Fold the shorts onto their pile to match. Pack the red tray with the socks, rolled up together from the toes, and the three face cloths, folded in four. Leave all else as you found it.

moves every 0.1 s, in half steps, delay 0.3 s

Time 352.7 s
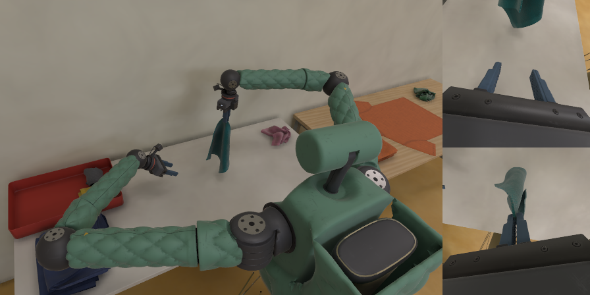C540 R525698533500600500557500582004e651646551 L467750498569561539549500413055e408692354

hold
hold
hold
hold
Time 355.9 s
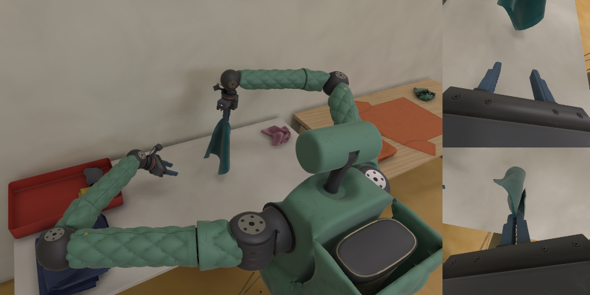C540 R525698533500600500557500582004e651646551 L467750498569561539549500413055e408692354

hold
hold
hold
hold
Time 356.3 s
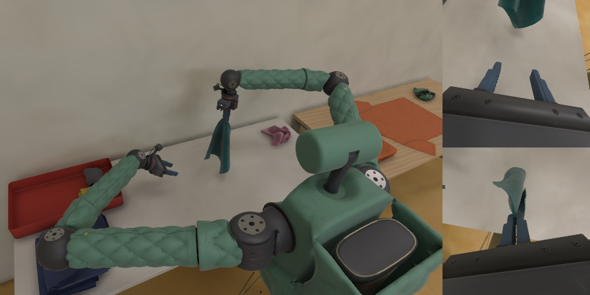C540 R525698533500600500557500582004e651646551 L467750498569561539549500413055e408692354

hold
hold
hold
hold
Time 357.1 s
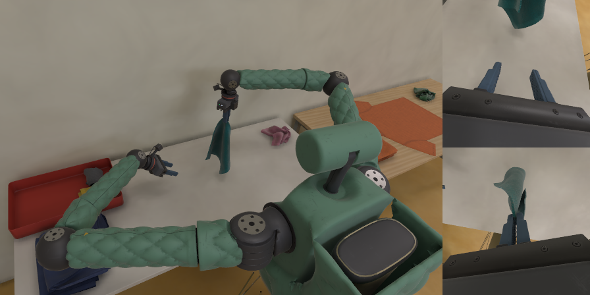C540 R525698533500600500557500582004e651646551 L467750498569561539549500413055e408692354

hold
R502498500 L522496515502500498500
R502502500 L539496531504500494497
R504504500 L551498539504502492500
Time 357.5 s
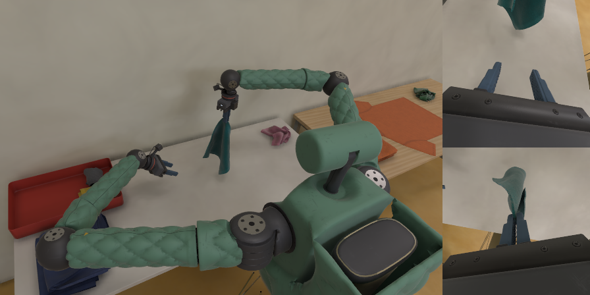C540 R525698533500600500557500582004e651646551 L467750498569561539549500413055e408692354

L547498539504500492500e503520558
R504502498 L549498539504500492500e503518556
R502502496 L547496537504500492497e505522556
R502502496 L549496535504500492500e505524552
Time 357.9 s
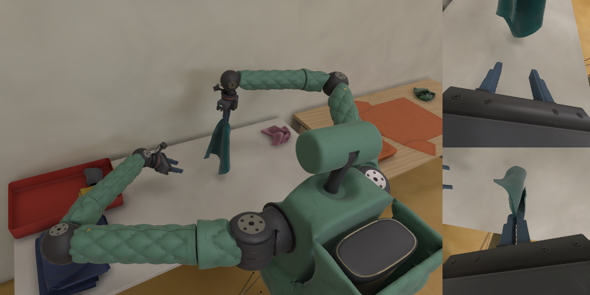C540 R525699534500600500557500582004e651647551 L475750504571558540548500413052e408694360

R502502498e490502500 L547496537506500492500e509524556
R504502498e492506502 L547498539506500492500
R504500498e490506502 L547498537504498492496
R504502500 L547498537504498494500
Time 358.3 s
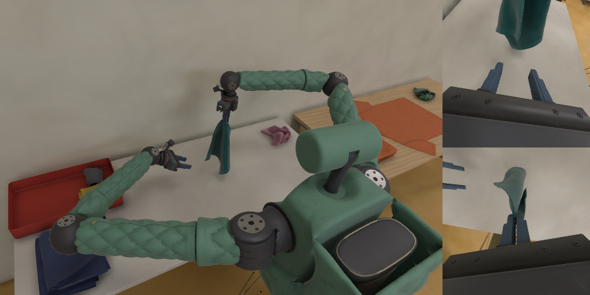C540 R525700533500600500557500582004e651647551 L484750512575552541549499413049e409697369

R502502500 L545496535504500494500
L531496523
L514498506502500498500
L502496498
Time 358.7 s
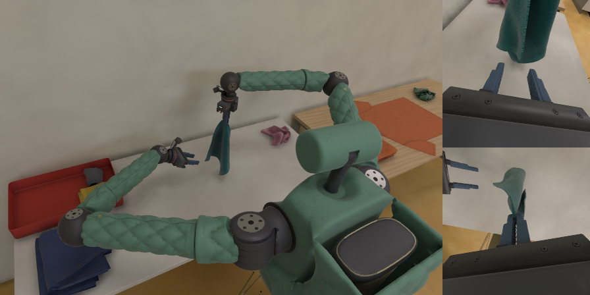C540 R525701533500600500557500582004e651646551 L494750521577547543549500413045e410701378

hold
hold
hold
hold
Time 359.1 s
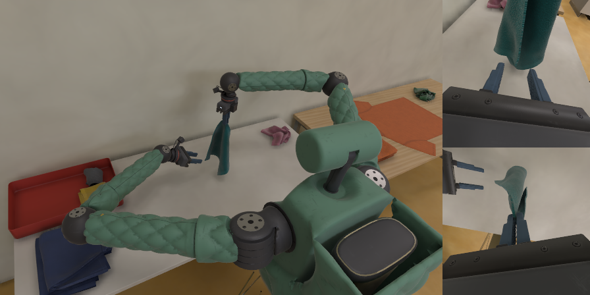C540 R525701533500600500557500582004e651647551 L496750523578545543549500413045e411703381

R504498500
hold
hold
hold
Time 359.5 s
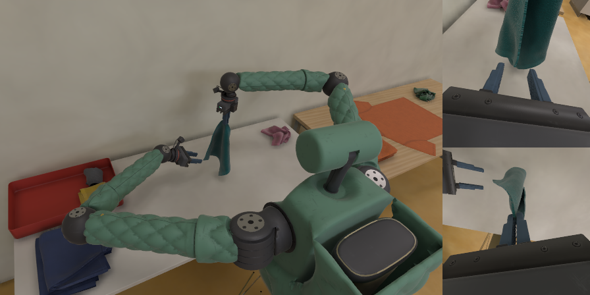C540 R525701534500600500557500582004e651647551 L496750523578545543549500413045e411703381

hold
hold
hold
hold
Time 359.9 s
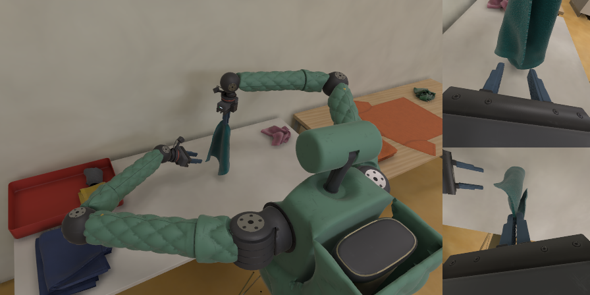C540 R525701534500600500557500582004e651647551 L496750523578545544549500413045e411703381

hold
hold
hold
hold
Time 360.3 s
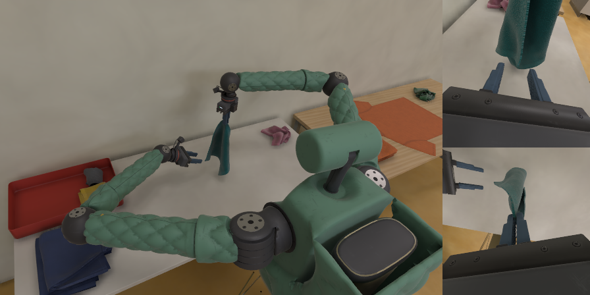C540 R525701534500600500557500582004e651647551 L496750523578545544549500413045e411703381

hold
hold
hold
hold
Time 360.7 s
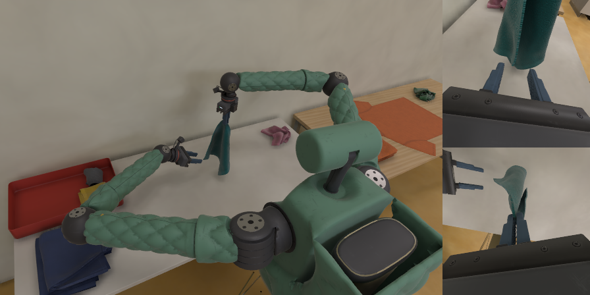C540 R525701534500600500557500582004e651647551 L496750523578545544549500413045e411703381

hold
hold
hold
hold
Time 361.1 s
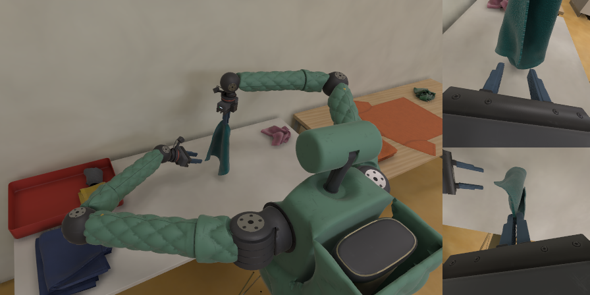C540 R525701534500600500557500582004e651647551 L496750523578545544549500413045e411703381

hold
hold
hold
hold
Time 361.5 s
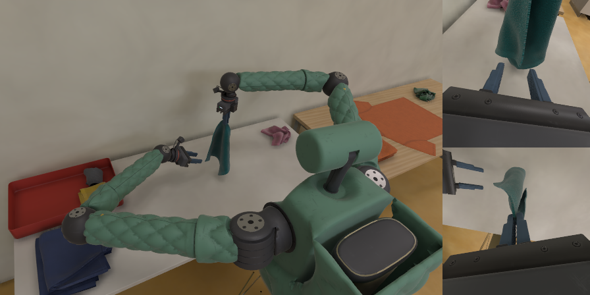C540 R525701534500600500557500582004e651647551 L496750523578545544549500413045e411703381

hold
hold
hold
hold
